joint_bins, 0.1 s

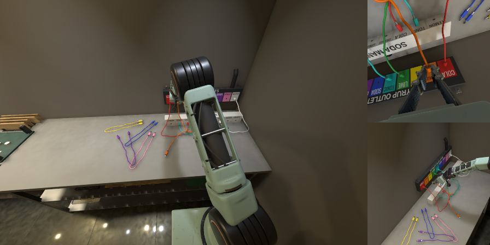R joints -20 45 -12 84 -15 11 30, 776 121 224, 67 -2 -74, 2 100 0, 14. Torso joints 416. Base. Head -4 44. Camera 2 130 756, 72 -5 -69, -7 -100 0

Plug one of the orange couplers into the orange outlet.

131 136 130 119 128 127 126 0 128 128 128 128 128 128
